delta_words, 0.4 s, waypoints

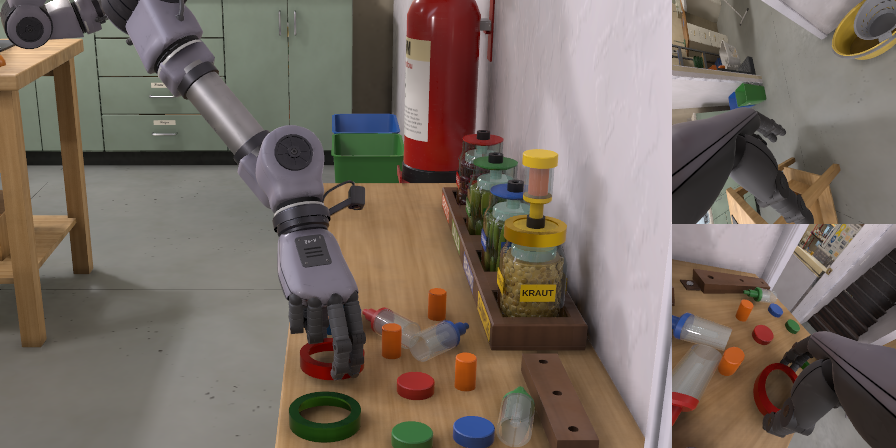R -4 484 961, 0 100 0, 34 0 -94, 66, tips 14 7 124, 24 88 125, 5 89 125, -11 41 63, -27 38 57. L -429 327 2198, -65 73 19, -64 -39 -67, 96, tips 15 12 123, 26 -105 124, 5 -106 125, -16 -106 122, -40 -102 103. Base. Camera 507, 0 33 95, 100 0 0

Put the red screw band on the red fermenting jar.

R right 27 up 47 away 64 tipnear 1 ccw 14 tipleft 1 close 15t502522498i499489500m500489499r500500496l500500498 L near 1 B500500500
